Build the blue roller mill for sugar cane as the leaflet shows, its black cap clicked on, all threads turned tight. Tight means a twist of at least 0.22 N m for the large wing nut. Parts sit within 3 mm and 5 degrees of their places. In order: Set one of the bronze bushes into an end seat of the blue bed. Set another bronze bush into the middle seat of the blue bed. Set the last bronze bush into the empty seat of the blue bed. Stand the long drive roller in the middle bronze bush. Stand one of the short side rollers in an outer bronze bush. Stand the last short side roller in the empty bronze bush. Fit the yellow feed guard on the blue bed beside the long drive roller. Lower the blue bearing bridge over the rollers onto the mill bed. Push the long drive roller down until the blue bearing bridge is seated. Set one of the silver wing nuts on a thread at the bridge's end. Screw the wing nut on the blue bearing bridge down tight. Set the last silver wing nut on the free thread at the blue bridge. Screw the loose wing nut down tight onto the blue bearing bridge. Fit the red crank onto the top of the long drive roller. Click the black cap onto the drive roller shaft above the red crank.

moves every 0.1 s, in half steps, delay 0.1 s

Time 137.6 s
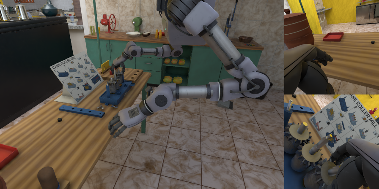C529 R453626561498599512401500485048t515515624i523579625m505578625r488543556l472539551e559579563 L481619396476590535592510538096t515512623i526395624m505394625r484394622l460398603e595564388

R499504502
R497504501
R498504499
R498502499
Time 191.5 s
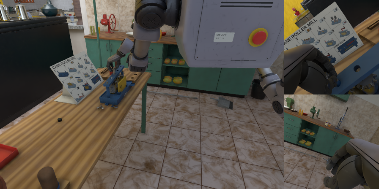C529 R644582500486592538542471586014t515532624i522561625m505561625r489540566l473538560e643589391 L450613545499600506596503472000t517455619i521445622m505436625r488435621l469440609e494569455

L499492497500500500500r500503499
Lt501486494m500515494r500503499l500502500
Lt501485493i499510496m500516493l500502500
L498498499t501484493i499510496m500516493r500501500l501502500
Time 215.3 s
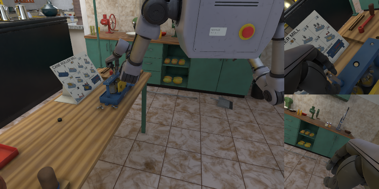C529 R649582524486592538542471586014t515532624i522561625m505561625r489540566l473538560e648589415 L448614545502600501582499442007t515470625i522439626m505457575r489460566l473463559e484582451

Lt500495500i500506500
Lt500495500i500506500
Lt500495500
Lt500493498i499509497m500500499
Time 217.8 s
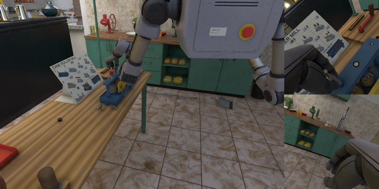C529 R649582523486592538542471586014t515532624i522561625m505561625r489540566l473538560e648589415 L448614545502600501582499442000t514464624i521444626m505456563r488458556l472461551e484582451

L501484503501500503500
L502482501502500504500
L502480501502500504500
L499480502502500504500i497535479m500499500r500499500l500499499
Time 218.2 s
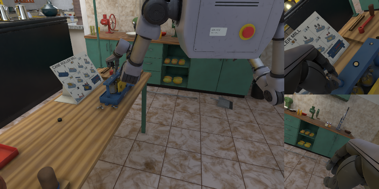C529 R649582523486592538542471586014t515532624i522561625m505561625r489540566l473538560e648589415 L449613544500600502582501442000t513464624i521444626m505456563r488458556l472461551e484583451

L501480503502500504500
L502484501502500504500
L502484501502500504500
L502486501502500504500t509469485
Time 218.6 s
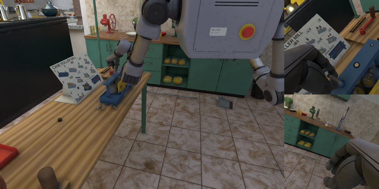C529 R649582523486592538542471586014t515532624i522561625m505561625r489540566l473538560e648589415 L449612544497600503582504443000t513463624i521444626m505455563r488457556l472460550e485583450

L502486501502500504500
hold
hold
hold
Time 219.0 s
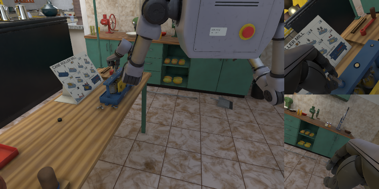C529 R649582523486592538542471586014t515532624i522561625m505561625r489540566l473538560e648589415 L449612544496600504582506443000t513463624i521444626m505455563r488457556l472460550e486584450

hold
Lt510469485i497536478
hold
hold
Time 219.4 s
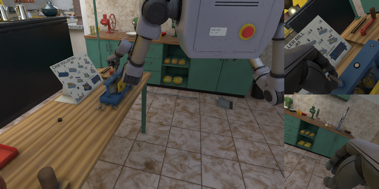C529 R649582523486592538542471586014t515532624i522561625m505561625r489540566l473538560e648589415 L449612544496600504582506443000t513464624i521444626m505455563r488457556l472460550e486584450

L501488503502498501500
L502488501502494501500
L502488501500490500500
L502488501500488500500
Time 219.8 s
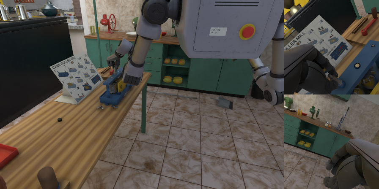C529 R649582523486592538542471586014t515532624i522561625m505561625r489540566l473538560e648589415 L449612544495600504584506446000t513464624i521444626m505455563r488457556l472460550e487584450

L502488501500486500500
L500488500500486500500
L502488501500486500500
L502488501500486500500t512469484
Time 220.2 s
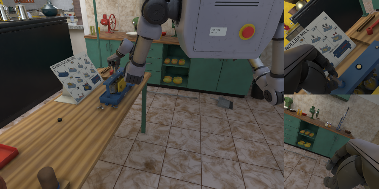C529 R649582523486592538542471586014t515532624i522561625m505561625r489540566l473538560e648589415 L449612544495600503588506454000t513463624i521444626m505455563r488457556l472460550e489584453

L503488499501486498500
L503488499501486498500
L500488500500488500500
L502490501500488500500
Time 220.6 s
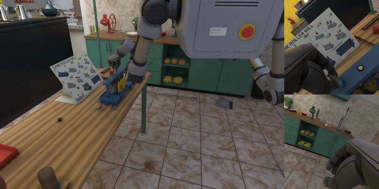C529 R649582523486592538542471586014t515532624i522561625m505561625r489540566l473538560e648589415 L450612544495600503592506462000t513463624i521444626m505455563r488457556l472460550e491583455

L502488501500492500500
Lt503472486i497532480
hold
Lt502479490i498525485
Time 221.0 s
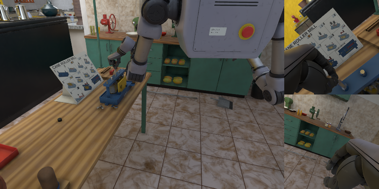C529 R649582524486592538542471586014t515532624i522561625m505561625r489540566l473538560e648589414 L450609545494600504594507465000t514456621i521451624m505455563r488457556l472460550e491583456

Lt501507504i500494502m500501508r500502507l501502506
L502496489t502511504i501490502
L502476478t502513503i501487501m500500508
L499476452496498500500t501513501i501486501m500500505r500501505l500501505
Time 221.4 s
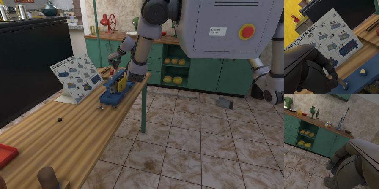C529 R649582524486592538542471586014t515532624i522561625m505561625r489540566l473538560e648589414 L450607543495600503594506465000t515464624i521443625m505456571r489459562l473462556e491583455

L497492422494498501500t500512500i501488500m500501504
L497512401494498501500t500512500i501489500
L498520390493498500500t500512500i501489500
L497518392492498502500t500512500i501489500
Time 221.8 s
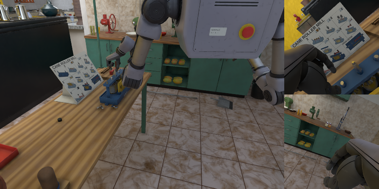C529 R649582523486592538541471586014t515532624i522561625m505561625r489540566l473538560e648589415 L449607524493600500594506466021t515479625i523428626m505457575r489460566l473463560e485587439

L498518395489496502500t500512500i501489500
L497518392486496503500t500509500i501491500
L499518393483494504500t500506500
L500534410483494504500
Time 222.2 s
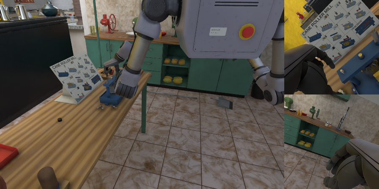C529 R649582523486592538541471586014t515532624i522561625m505561625r489540566l473538560e648589415 L449611502491599491595506469039t515490625i524416626m505457575r489460566l473463560e480587419

L504562429485494502500
L509588456490496501500
L513604480494498501500
L512604496497500501500
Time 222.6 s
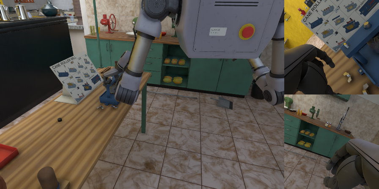C529 R649582523486592538542471586014t515532624i522561625m505561625r489540566l473538560e648589415 L450627491490598483596505471040t515492625i524416626m505457575r489460566l473463560e486589410

L511598502497498501500
L509582501
L509562501
L504536500500500500500
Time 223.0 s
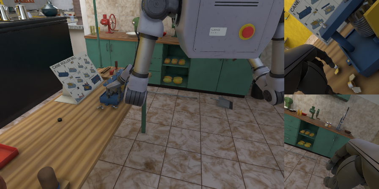C529 R649582524486592538542471586014t515532624i522561625m505561625r489540566l473538560e648589415 L452645491490598482596505472040t515492625i524416626m505457575r489460566l473463560e493591412

L500514500
hold
hold
L502502501
L502518508
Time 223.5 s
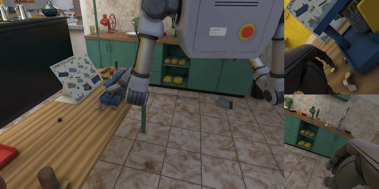C529 R649582524486592538542471586014t515532624i522561625m505561625r489540566l473538560e648589415 L452647491490598481596505472040t515492625i524416626m505457575r489460566l473463560e494591412

L501536513
L502540511
L502536508502498501500
L500532504
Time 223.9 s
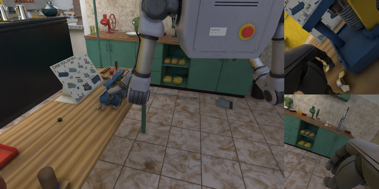C529 R649582524486592538542471586014t515532624i522561625m505561625r489540566l473538560e648589415 L453653493490598481596505472040t515492625i524416626m505457575r489460566l473463560e496591416

L500528500
L500516500
hold
hold
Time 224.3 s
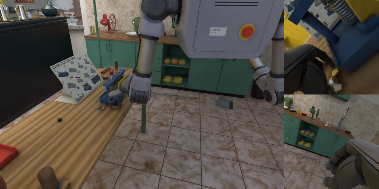C529 R649582523486592538542471586014t515532624i522561625m505561625r489540566l473538560e648589415 L453658493489598482596505473040t515492625i524416626m505457575r489460566l473463560e496592417

Lt500498500i500502500
Lt500495500i499505500
hold
Li499505500
Lt500498500i499505500
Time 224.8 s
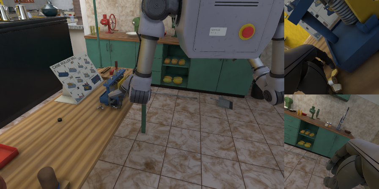C529 R649582524486592538542471586014t515532624i522561625m505561625r489540566l473538560e648589415 L453658493490598482596505473034t515487625i523420626m505457575r489460566l473463560e496592417

Lt500498500i499505500
Lt500498500i499505500
Lt500497500i499505500
Lt500496500i499505500
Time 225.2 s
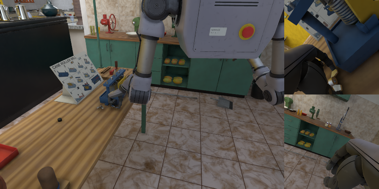C529 R649582524486592538542471586014t515532624i522561625m505561625r489540566l473538560e648589415 L453658493490598482596505473030t515486625i523426626m505457575r489460566l473463560e496592417

Li500503499
Lt501490499i499509498m500500497r500500498l500500498
Lt502483497i499515496r500500497
Lt502482497i499516496m500500497l500500497
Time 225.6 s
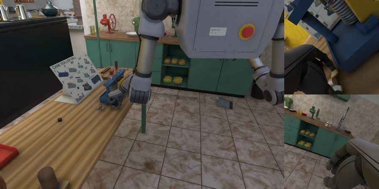C529 R649582524486592538542471586014t515532624i522561625m505561625r489540566l473538560e648589415 L453658493489598482596505473027t515485625i523427625m505457573r489460565l473463559e496592417

Lt502481497i499518496m500500497r500500497
Lt501484497i499515496m500500497r500500497l500500498
Lm500500497l500500498
L501502498t502483496m500500497r500500497l500500498
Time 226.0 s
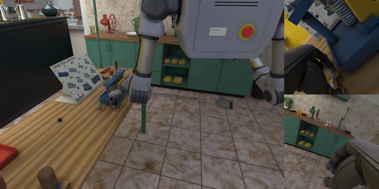C529 R649582524486592538542471586014t515532624i522561625m505561625r489540566l473538560e648589415 L453658493489598482596505473021t514480624i522433625m505457569r489460561l473463556e496592417

hold
Lm500500497r500499497l500499498
hold
Lm500500497r500499498l500499498
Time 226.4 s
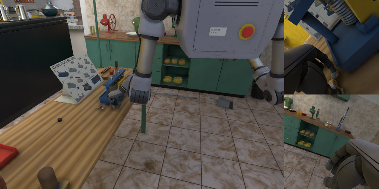C529 R649582524486592538542471586014t515532624i522561625m505561625r489540566l473538560e648589415 L453658493489598482596505473020t514480624i522433625m505457565r488459557l473462553e496592417

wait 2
Lt502491499i500507499
Lt500501500i500501500m500500501r500500501l500500501
Li500499500
hold
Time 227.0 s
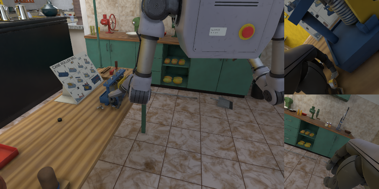C529 R649582524486592538542471586014t515532624i522561625m505561625r489540566l473538560e648589415 L453658493489598482596505473021t514480624i522432625m505457564r488458557l473461553e496592417

Lt500501500i500499500
Lt500502500i500499500
Lt500506500i500495500m500500501
Lt501510500i501490500m500500505r500501504l500501503
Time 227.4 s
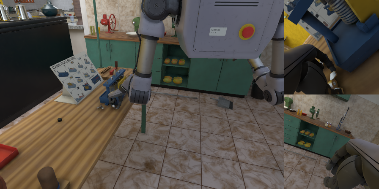C529 R649582524486592538542471586014t515532624i522561625m505561625r489540566l473538560e648589415 L453658493490598482596505473023t514481624i523430625m505457565r488458557l473461553e496592417

Lt501514500i501487501m500500506r500501505l500501504
Lt501510500m500500506r500501506l500501505
Lt501503500i501494500m500500505r500501505
Lt500498500l500500502
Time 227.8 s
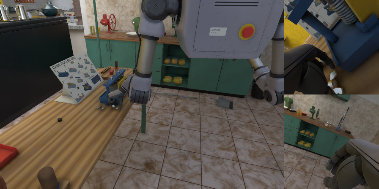C529 R649582524486592538542471586014t515532624i522561625m505561625r489540566l473538560e648589415 L453658493490598482596505473042t515495624i524417626m505457571r489460563l473463558e496592417

Lt500497500r500500502
Ll500500501
L500486500
L500460500
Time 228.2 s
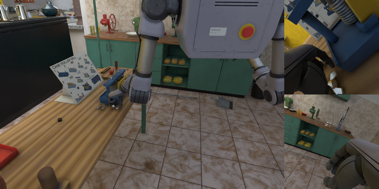C529 R649582524486592538542471586014t515532624i522561625m505561625r489540566l473538560e648589415 L453656493490598482596505473040t515492624i524416625m505457574r489460566l473463560e496592416

L497444498
L497442493
L498458492m500500501
L499478494
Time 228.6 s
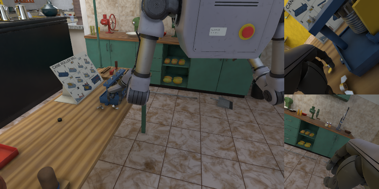C529 R649582524486592538542471586014t515532624i522561625m505561625r489540566l473538560e648589415 L453646492490598482596505473040t515492624i524416625m505457574r489460566l473463560e494591413

hold
hold
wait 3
L502502501
hold
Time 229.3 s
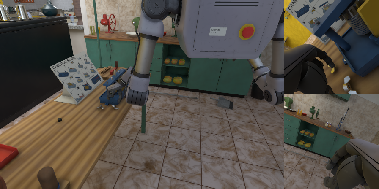C529 R649582524486592538542471586014t515532624i522561625m505561625r489540566l473538560e648589415 L453646492490598482596505473040t515492624i524416625m505457575r489460566l473463560e494591413

hold
hold
L499500497507494504500t500498500i499504500
L499498494514486509500t500494500i499508500
L499498490519480512500t500491500i499511500
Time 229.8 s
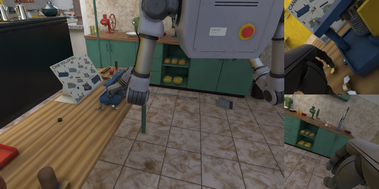C529 R649582524486592538542471586014t515532624i522561625m505561625r489540566l473538560e648589415 L452646492488598485597508476039t515491624i524418625m505457575r489460566l473463560e495591412

L499498490522476514500t500490500i499511500
L499498490523474517500t500491500i499511500
L499498490523476517500t500492500i499504500
L499498490523476517500t500492500i499504500
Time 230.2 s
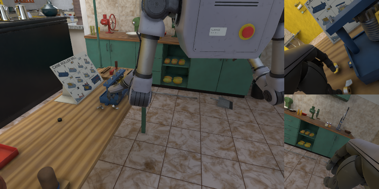C529 R649582524486592538542471586014t515532624i522561625m505561625r489540566l473538560e648589415 L452645490479598497598521494021t515480624i522431625m505457575r489460566l473463560e499591410

L499498490520478517500t501499499i500504499m500500499
L502500494515482514500t500501500i500501500
L500500496511486509500t500499500i500501500
L499500497507492504500t500498500i500501500
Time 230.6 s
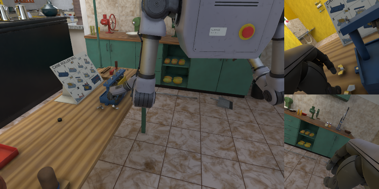C529 R649582524486592538542471586014t515532624i522561625m505561625r489540566l473538560e648589415 L452645489468595506594531512017t515477624i522434625m505457574r489460566l473463560e502592410

Lt500491499i499508498m500500498r500500498l500500498
L500500500t500499500i500500501m500500501r500500501l500499500
Lt500498500i500501500m500500501r500500501l500499500
L501502503t500502501i501496501l500500501
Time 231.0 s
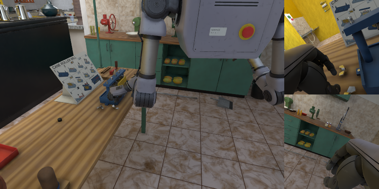C529 R649582524486592538542471586014t515532624i522561625m505561625r489540566l473538560e648589415 L452645489467594507594531515010t515472624i522437625m505457573r489460565l473462559e502592410

L499518513
L497536524499498502500
L497542527
L500538519
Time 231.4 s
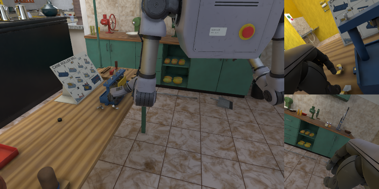C529 R649582524486592538542471586014t515532624i522561625m505561625r489540566l473538560e648589415 L451650492466594506593532515013t515473624i522435625m505457574r489460566l473462560e502592416

L500536507
L501532503
L500520500
hold
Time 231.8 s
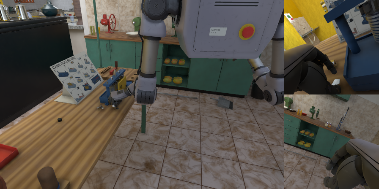C529 R649582524486592538542471586014t515532624i522561625m505561625r489540566l473538560e648589415 L451657494466594506593532515013t515473625i522434625m505457574r489460566l473462560e503592419

hold
Lt500497500i500501500
Lt500494500i500504500
Lt500494500
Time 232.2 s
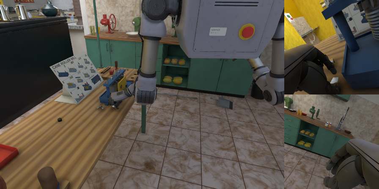C529 R649582524486592538542471586014t515532624i522561625m505561625r489540566l473538560e648589415 L451657494466594506593532515010t515471625i522436625m505457574r489460566l473462560e503592419

Lt500495500i500504500
Lt500495500i500504500
Lt500495500i500504500
Lt500495500i500505500
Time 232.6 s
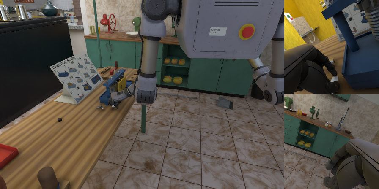C529 R649582524486592538542471586014t515532624i522561625m505561625r489540566l473538560e648589415 L451657494466594506593532515002t515465625i522440626m505457574r489460566l473462560e503592419

Lt500499500i500501500
Lt501494498i500506498m500500499r500500499l500500499
Lt501488495i499512495m500500497r500500497l500500497
Lt502484494i499515494
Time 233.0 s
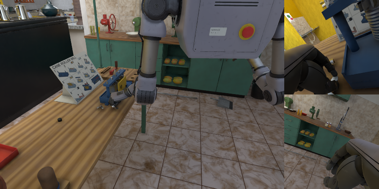C529 R649582524486592538542471586014t515532624i522561625m505561625r489540566l473538560e648589415 L451657494466594506593532515000t515463624i521442625m505457573r489460565l473462558e503592419

Lm500500497r500500497
Lt501489496i499509496m500500497r500500497l500500498
Lt502490496i499509496m500500497r500500497l500500498
Lt500505502i500496502m500500504r500500504l500500503
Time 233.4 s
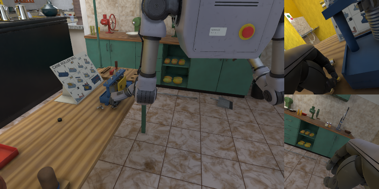C529 R649582524486592538542471586014t515532624i522561625m505561625r489540566l473538560e648589415 L451657494466594506593532515000t514456622i521448623m505457569r489460561l473462556e503592419

Lt501502502i500498502
Li500499502
Lt501498501i500502501
Li499504500
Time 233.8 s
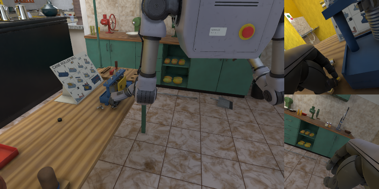C529 R649582524486592538542471586014t515532624i522561625m505561625r489540566l473538560e648589415 L451657494466594506593532515000t515459624i521446626m505457574r489460566l473462559e503592419

Lt501497499i500504498
Lt501489496i499511495m500500498r500500497l500500498
Lm500500497
Lt501496499i500504499m500500497r500500497l500500497
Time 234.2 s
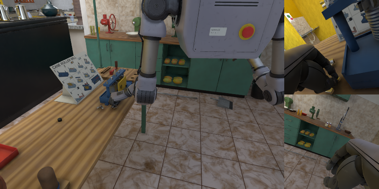C529 R649582524486592538542471586014t515532624i522561625m505561625r489540566l473538560e648589415 L451657494466594506593532515000t514457624i521449625m505457572r489460564l473462558e503592419

Lm500500497r500500497
Lm500500497r500500497l500500498
L500494500498504496500t501498499i500503499m500500498r500500498
L501482498492510490500t500505500i500495500m500500501r500500501l500500501
L502472497488514485500t500513500i501488500m500500504r500500504l500500503
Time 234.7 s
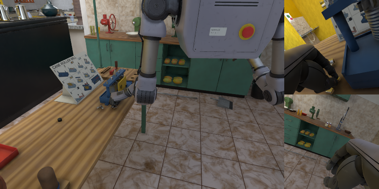C529 R649582524486592538542471586014t515532624i522561625m505561625r489540566l473538560e648589415 L451656494468595506594531513000t514458624i521448625m505457569r489460561l473462555e502592417

L503468495484518480500t500515500i501486500m500500505r500500505l500500504
L504468498482520479500t501511500
L502470497481520481500
L504474498480522480500
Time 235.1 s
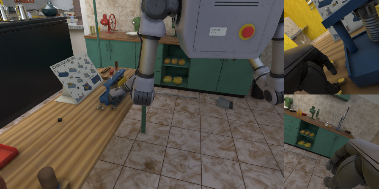C529 R649582524486592538542471586014t515532624i522561625m505561625r489540566l473538560e648589415 L452650493482598498598518498011t515472624i522434625m505457574r489460566l473462559e498592413

L507478497480522480500t500501500
L507482497480522480500
L504488498480520480500
L504492498478520482500
